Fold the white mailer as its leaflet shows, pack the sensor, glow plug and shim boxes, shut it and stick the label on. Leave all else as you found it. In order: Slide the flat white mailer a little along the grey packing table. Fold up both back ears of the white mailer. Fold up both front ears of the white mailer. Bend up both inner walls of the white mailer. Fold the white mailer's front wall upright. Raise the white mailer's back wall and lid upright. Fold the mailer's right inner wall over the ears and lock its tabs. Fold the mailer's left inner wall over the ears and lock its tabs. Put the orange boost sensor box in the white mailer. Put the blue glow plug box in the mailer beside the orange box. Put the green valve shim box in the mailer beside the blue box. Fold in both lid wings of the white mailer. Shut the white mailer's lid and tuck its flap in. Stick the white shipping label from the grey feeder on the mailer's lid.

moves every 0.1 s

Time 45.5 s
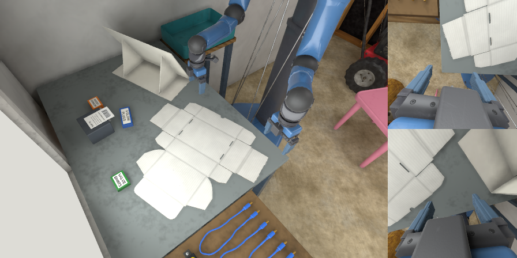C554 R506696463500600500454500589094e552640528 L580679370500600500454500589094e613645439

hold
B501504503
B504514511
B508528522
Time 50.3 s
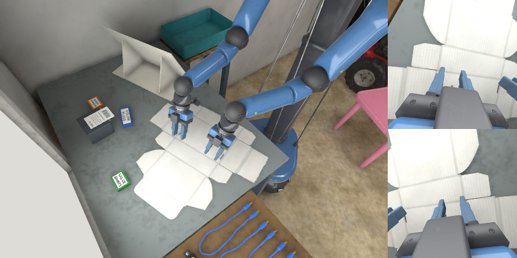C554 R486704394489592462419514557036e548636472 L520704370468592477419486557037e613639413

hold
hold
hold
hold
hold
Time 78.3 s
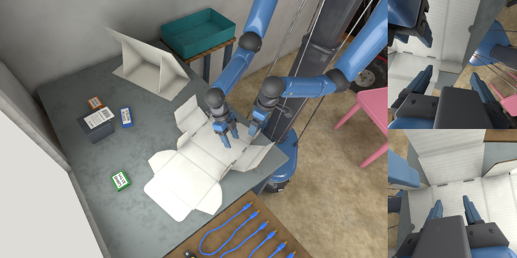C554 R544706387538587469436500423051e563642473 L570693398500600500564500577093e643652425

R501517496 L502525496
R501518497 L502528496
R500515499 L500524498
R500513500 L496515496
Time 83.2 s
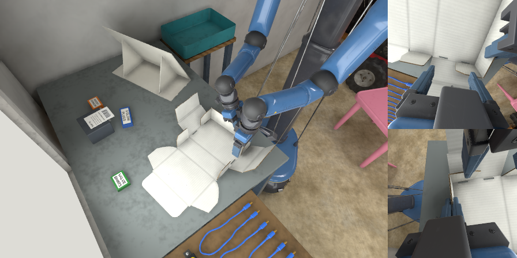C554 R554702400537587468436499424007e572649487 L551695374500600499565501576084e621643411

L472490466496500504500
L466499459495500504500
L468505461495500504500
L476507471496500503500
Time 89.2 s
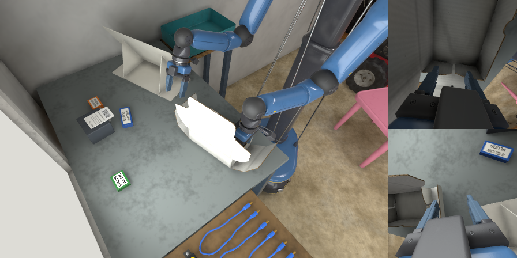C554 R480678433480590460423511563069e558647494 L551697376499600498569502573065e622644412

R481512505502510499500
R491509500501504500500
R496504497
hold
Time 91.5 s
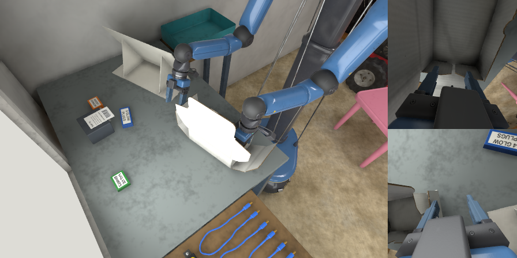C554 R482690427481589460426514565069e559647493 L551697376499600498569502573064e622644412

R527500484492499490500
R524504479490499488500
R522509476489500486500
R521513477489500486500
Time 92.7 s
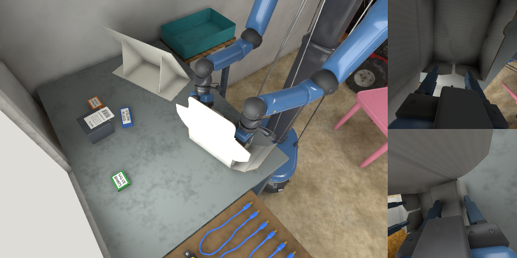C554 R509695406495585447429534562057e568650493 L551697376499600498569502573064e622644412

R496518498506500507500
R497517499507500510490
R497517499508500512500
R496518500508500511490
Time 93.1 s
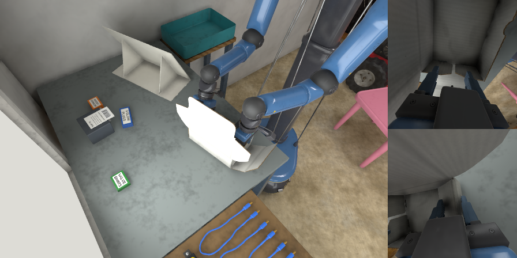C554 R508701407483588455426518564042e570650492 L551697376499600498569502573064e622644412

R494516501505501509486
R494515502502501508490
R493513503501500507484
R494510503501500505490
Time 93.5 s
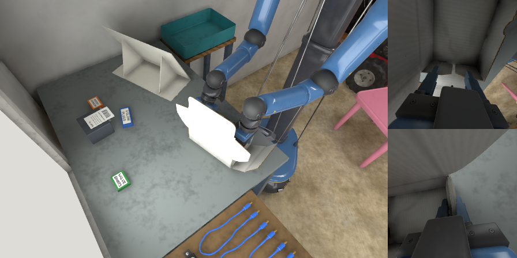C554 R506706409468586461424502565018e573651494 L551697376499600498569502573064e622644412

R496508501500500503491
R497507500501500501492
R497507500501500499492
R497506500501500499492
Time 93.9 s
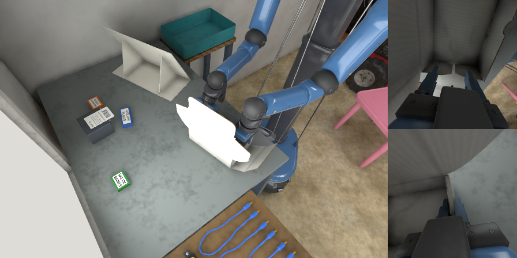C554 R506707409466585460424501565016e574651495 L551697376499600498569502573064e622644412

hold
R497506499501500500497
R497511499
R497516499
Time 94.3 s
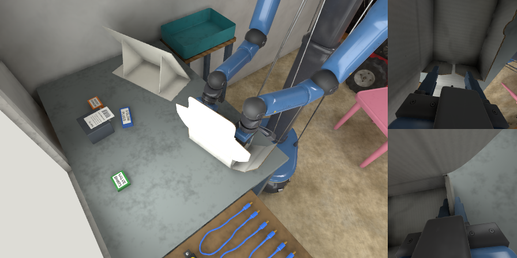C554 R506707409466585460425500566015e574651495 L551697376499600498569502573064e622644412

R497521500502500499507
R497524500
R497524500502500500500
R496526500502499502500
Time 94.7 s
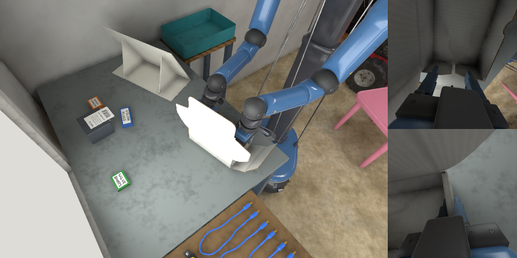C554 R506711409466586463425499566015e572650493 L551697376499600498569502573065e622643412

R494525501502499505500
R493526502504499507500
R492525503505500508500
R491525503505501509500
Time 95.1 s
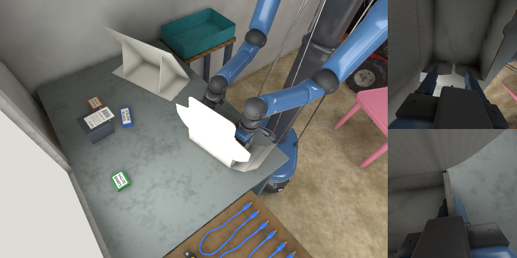C554 R505712410462586466424491564017e572650492 L551697376499600498569502573065e622643412

R491525503505502509500
R491524503
R493522502500504504500
R495518500496504499490
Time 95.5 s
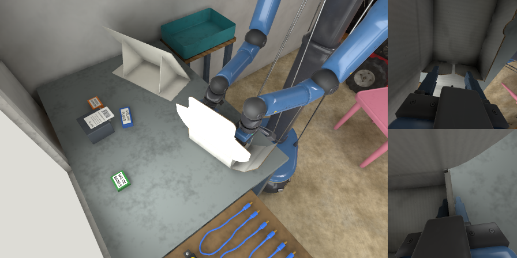C554 R505712410461586468423489563018e573650492 L551697376499600498569502573065e622643412

R497512498493503496500
R499507496492502495500
R498505496494501498500
hold
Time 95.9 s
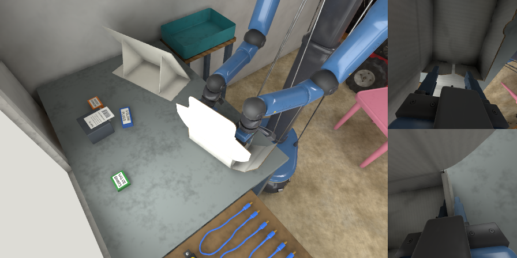C554 R506712409468587463425500566014e572651493 L551697376499600498569502573064e622644412

hold
hold
R497505497497499502504
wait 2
L501509499502498499500
L502501500501497500500
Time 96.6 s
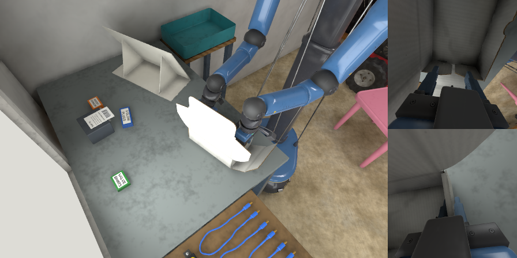C554 R506712409468587463425500566014e573650493 L551697376499600498568502573065e622644412

L504484501498497503497
L506466500494497506494
L508461498493493509500
L510467495495488510500
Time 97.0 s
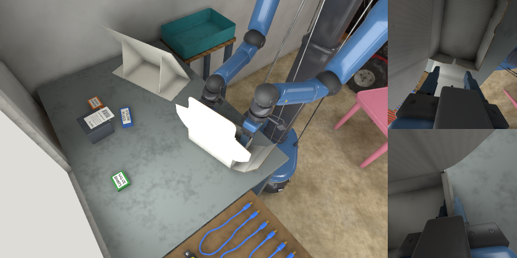C554 R505711409468587462424500565014e573651493 L555683376489599490560515579060e628647415

R499506500 L512480490500481508500
L513493488505474507500
L514498487507471507500
L515498487508471507500
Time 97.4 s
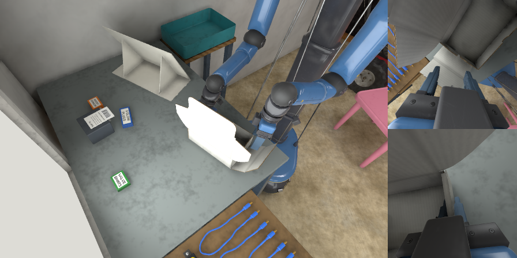C554 R505711409468587463424500565014e573650493 L561679370481598491523514596060e635649416

L515498487508472508500
L515499486508472508503
L514500481506471508500
L514502475504471508505
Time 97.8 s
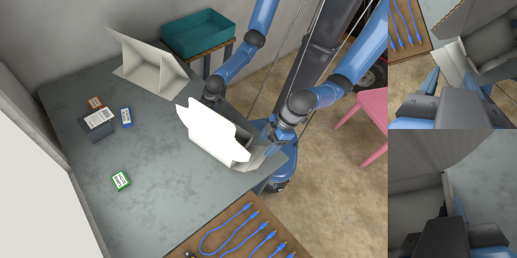C554 R505711409468587463424500565014e572650493 L568678363473596490478503597062e641650416

L514503470503471509500
L514505467502471509503
L514505466501471509500
L514504468501473508500
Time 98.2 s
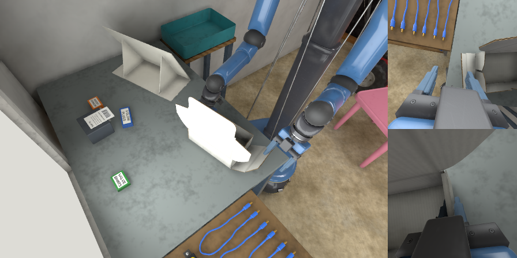C554 R505711409468587463424500565014e572650493 L575680349466592480438494578068e645651417

L511504475501479506500
L507503483501486504500
L503501491500493502500
hold
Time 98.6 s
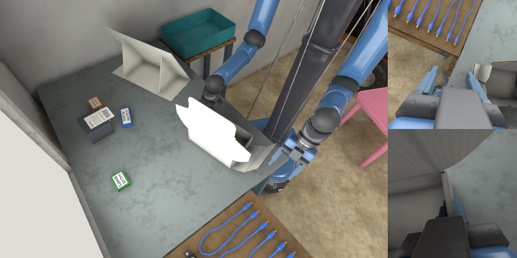C554 R505711409468587463424500565014e572650493 L578681342465590475425489565068e646651416

hold
hold
L499501500500500500500
L499503500
L499512500
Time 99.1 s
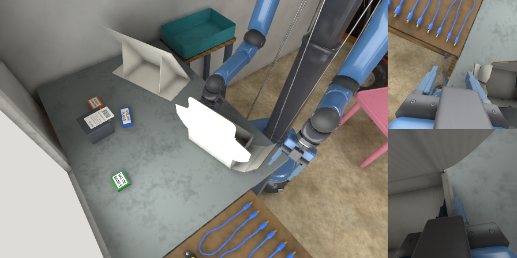C554 R505711409468587463424500565014e572650493 L578681342465590474425490565068e647651416

L499522500
L499524501
L498519501
L491509507
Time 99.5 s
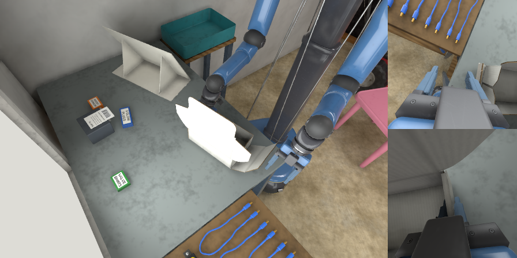C554 R505711409468587463424500565014e572650493 L577691343465590474425490565068e648652418

L483499514
L481496516
L483496516500500501503
L484496521503500503503
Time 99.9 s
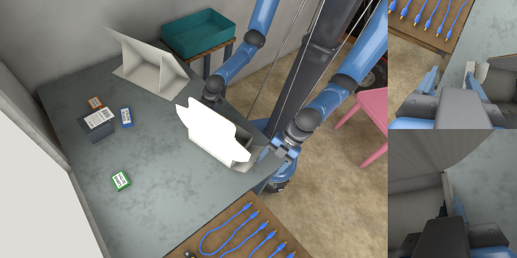C554 R505711409468587463424500565014e572650493 L570689349465590474425489565068e647652419

L485496526507500507503
L482501527509500510500
L477504523510500512500
L476510520511501512500
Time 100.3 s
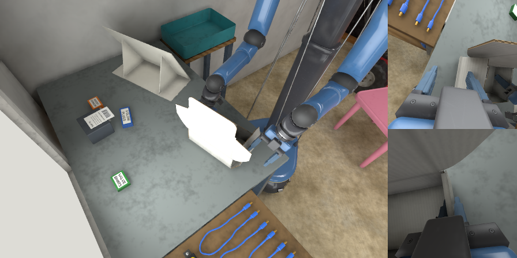C554 R505711409468587462424500565014e572650493 L562689360452587485427471562071e648652422

L477514519511501513500
L481516516510500511500
L483515515507500508489
L480508517500500500500
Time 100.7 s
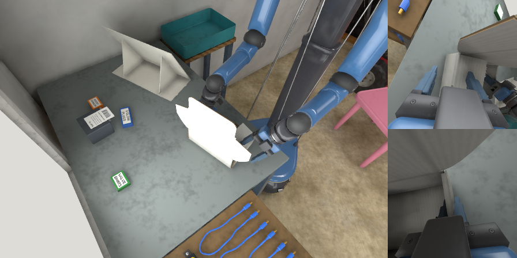C554 R505711409468587462424500565014e572650493 L552695368438579497434450557071e649652422

L477502519493500492485
L479500517492501490500
L484501513493501491500
L492508506494500493500
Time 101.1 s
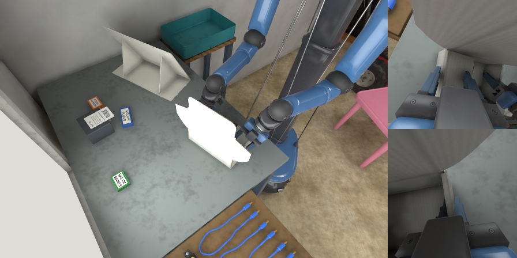C554 R505711409468587463425500566014e572650493 L545695375449585487429467562057e644652422

L498515501495500494495
L499518500494500493500
L498519500491500492489
L499518499490500492500
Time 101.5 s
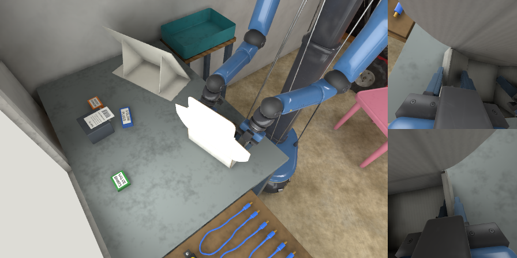C554 R505711409467587463425500566014e572650493 L546701374459588476425483564043e642651422

L500518500491500492490
L502517497492500495490
R500506499 L502515497494500498490
L504512496494500499490
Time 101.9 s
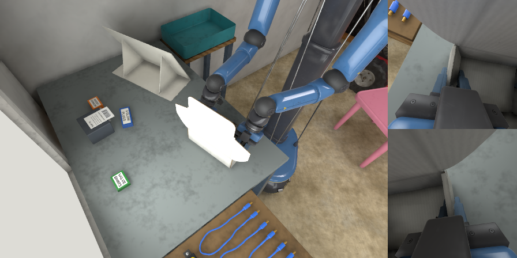C554 R505711409467587463425500566014e572650493 L548706373466587464424497565026e641651423

L503509497495500499490
L503507497497500499490
L501505499499500500490
L500505499500500500490
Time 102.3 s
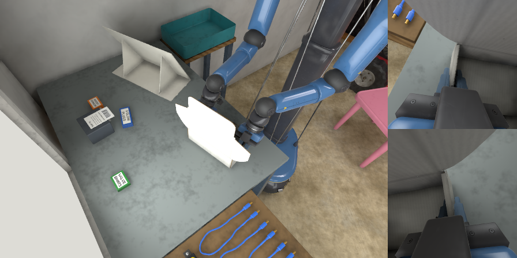C554 R505711409467587463425500566014e572650493 L549707372465585461425499566016e643651424

L500505500500500499495
L499509500
L499514500
L500520500
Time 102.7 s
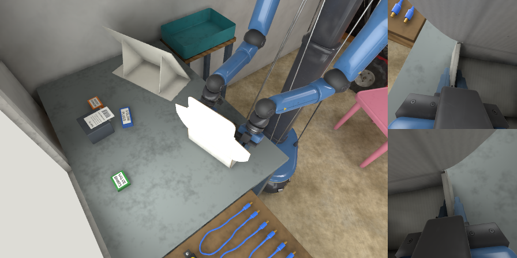C554 R505711409467587463425500566014e572650493 L549709372466585461425500566016e642651424

L500522500500499499500
L500523499500499498500
L500526498498500498500
L501525496495500496506
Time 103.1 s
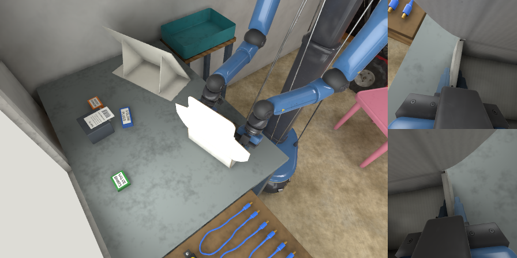C554 R505711409467587463425500566014e572650493 L549711372468587462424501565016e641651423

L503525495492500494500
L504525493490499493500
L505524493489498492500
L505524492489497492500
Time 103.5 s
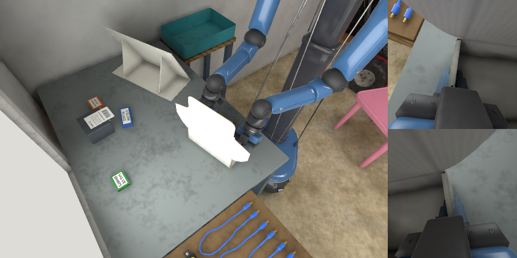C554 R505711409467587463425500566014e572650493 L549711372471586459427508568019e639651423

L505523492490496493500
L503521494494496497500
L501518496498495501500
L499512498501497505500
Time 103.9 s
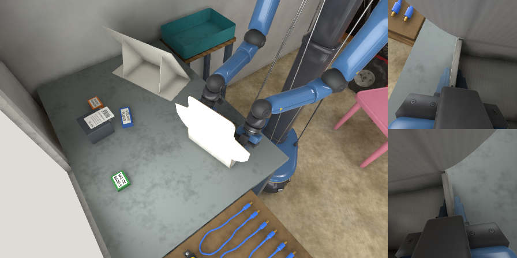C554 R505711409467587463425500566014e572650493 L549711372472587459426507567018e639651423

L497506500502498507500
L497505499500500506500
L497505499
L498505499498501502500
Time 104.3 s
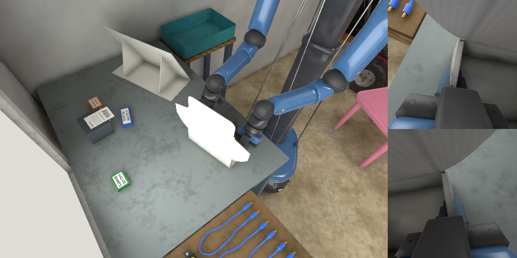C554 R505711409467587463425500566014e573651493 L549711372468587462424500565016e641651423

L498506499
L498505499498501502508
L498502499
L498498499498501501490
hold
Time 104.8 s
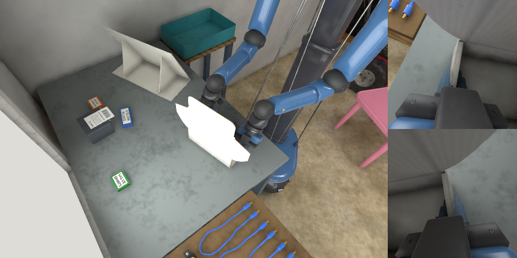C554 R505711409467587463425500566014e573651494 L549711372467587462424500565016e642651424

L498499499
hold
L497501499499500501497
L497507499
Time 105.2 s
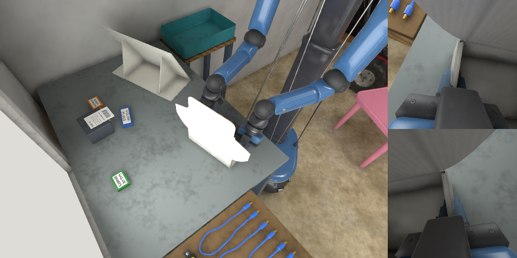C554 R505711409467587463425500566014e573651494 L549710372467586462424500565013e642651424

L497514499
L498522498498500499496
L500527497496500497497
L501528496494500495500
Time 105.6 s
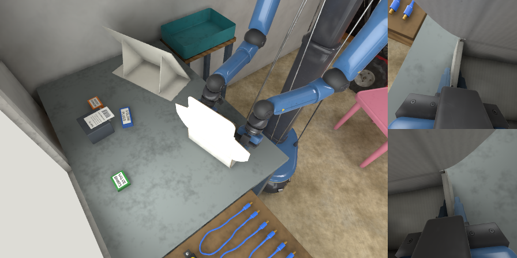C554 R505711409467587463425500566014e572650493 L549711372468586461425502566014e641651423

L503528494492499492500
R496503497500500499500 L496503497501500500500
hold
R497503498500500500500
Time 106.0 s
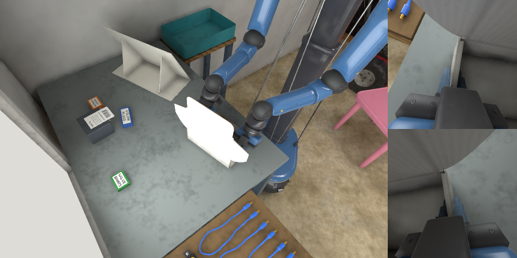C554 R504711409467587463425500566014e572651493 L548712372470588463425502566014e640651423

hold
hold
R501502498 L502502498497499501500
R502501495500498500500 L505501497497498501500
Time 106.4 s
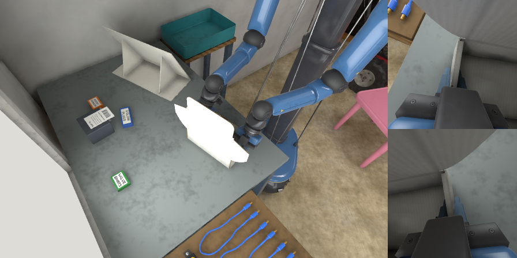C554 R504711409468587464425499566014e572650493 L549712372470587462425502566014e640651423

R504501489499496500500 L509501495497496500500
R505501485499494500500 L512501493498494500500
R507501481499493500500 L516501492498493501500
R509501478499491500500 L518501491498491501500
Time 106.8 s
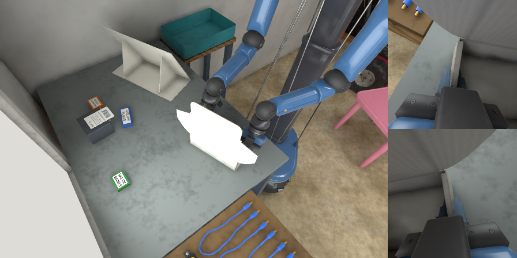C554 R507711402471587460419499558014e571649490 L555711369473587459419503558014e643652424

R509501476499491500500 L519501490498491500500
R510502476499490499500 L520502490498491500500
R509502476499490499500 L519502491498490500500
R509502477500491500500 L518501491498491500500
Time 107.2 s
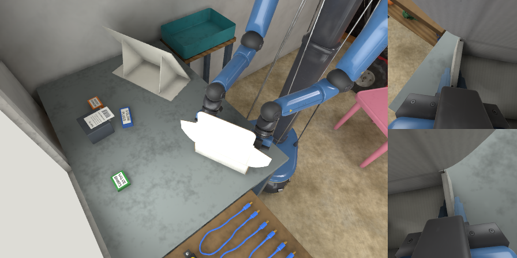C554 R511711392478587457411500546014e568647483 L563711366479587455411503546014e647652425

R509502480499492500500 L516501492498492500500
R507502484499494500500 L514501493498494500500
R505502488499496500500 L510501495498496500500
R503502492499497500500 L506501496498497500500
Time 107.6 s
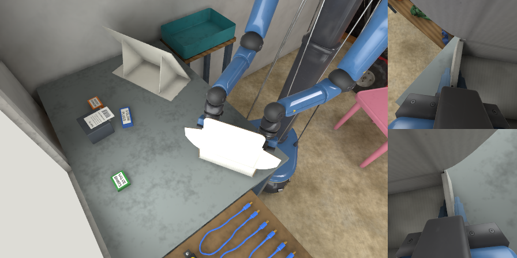C554 R514711385482587455407500538014e566645479 L568711364483587454408502538014e649652426

hold
hold
hold
R500500499500500500500
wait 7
R500500500500500500510 L501502498499500500496
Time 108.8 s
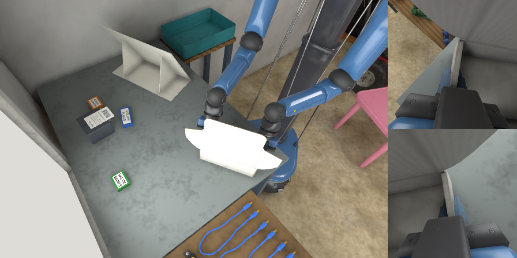C554 R514711385482587455407500537014e566645478 L568711364483587453407502538014e649652426

L501502498499500500509
R500499500500500500514 L501502498499500500510
R500496500
R499490500499500500500 L501501498498500500504
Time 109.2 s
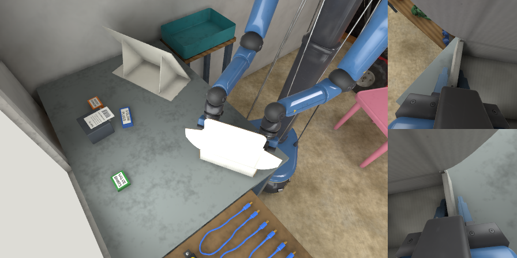C554 R514710385482587455407500537028e566645478 L568711364483587453407502537024e649652426

R499477500 L501501498
R498465501500501500500 L501501499
R494458502500502500500 L501498499499500501503
R487456505500504500503 L500495499499500501507
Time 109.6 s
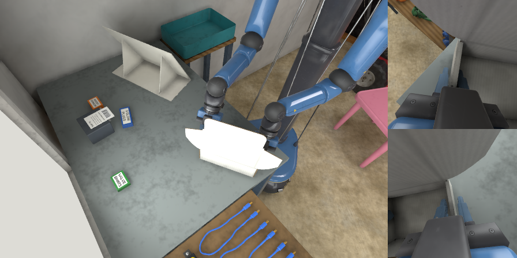C554 R513696386481587454408501539028e566646480 L568711364483586453407502538021e650653426

R476460510500509501500 L500492499498500501500
R467466515500513501500 L499488500498500501509
R461470519500514501500 L500486500499499501500
R458471521500515502500 L500484500499499502500
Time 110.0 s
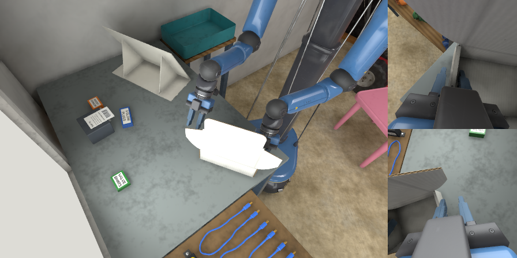C554 R499680392473587458416499554031e562644479 L568706364482585451407502537030e651653427

R457472521500516502500 L499482500
R457472521500517501497 L500480501
R458471521500517501500 L502481501
R458471521500516502500 L504482502500501500500
